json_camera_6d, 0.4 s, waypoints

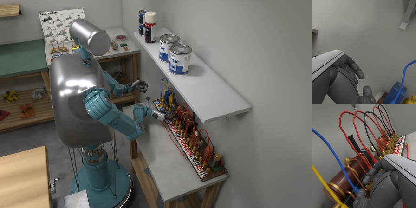R 102 68 1572, 82 -7 57, 51 53 -67, 4, tips 18 32 107, 18 60 108, 6 44 65. L -60 -110 1697, 91 35 24, -9 71 -70, 9, tips 18 -30 107, 18 -64 107, 6 -43 74. Base. Camera 1131, 3 -76 -65
{"right": {"position": [0.102, 0.068, 1.572], "rotation": [0.256, -0.842, -0.475, 0.513, 0.535, -0.672], "gripper": 0.004, "thumb": [0.018, 0.032, 0.107], "index": [0.018, 0.060, 0.108], "middle": [0.006, 0.044, 0.065]}, "left": {"position": [-0.060, -0.110, 1.697], "rotation": [0.411, -0.609, -0.678, -0.091, 0.713, -0.696], "gripper": 0.009, "thumb": [0.018, -0.030, 0.107], "index": [0.018, -0.064, 0.107], "middle": [0.006, -0.043, 0.074]}, "base": [0.000, 0.000, 0.000]}

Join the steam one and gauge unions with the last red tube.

{"right": {"position": [0.074, 0.124, 1.509], "rotation": [0.321, -0.944, -0.073, 0.669, 0.281, -0.689], "gripper": 0.005, "thumb": [0.018, 0.034, 0.106], "index": [0.018, 0.061, 0.108], "middle": [0.006, 0.044, 0.073]}, "left": {"position": [-0.069, -0.090, 1.690], "rotation": [0.507, -0.215, -0.835, -0.169, 0.925, -0.341], "gripper": 0.009, "thumb": [0.018, -0.030, 0.107], "index": [0.017, -0.064, 0.107], "middle": [0.006, -0.043, 0.074]}, "base": [0.000, 0.000, 0.000]}
